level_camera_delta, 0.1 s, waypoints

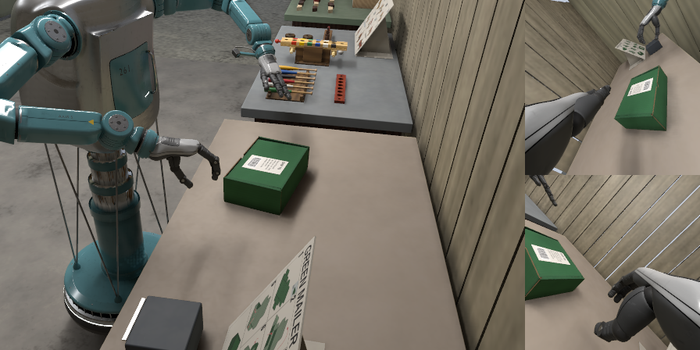R -127 605 948, 42 91 3, 90 -42 6, 50, tips 15 15 124, 21 79 125, 4 79 125. L 47 604 1427, 10 97 -23, -40 25 88, 28, tips 55 -104 74, 27 -143 96, 4 -150 106. Base. Camera 777, 1 53 85, 100 -3 0

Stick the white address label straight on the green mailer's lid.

done
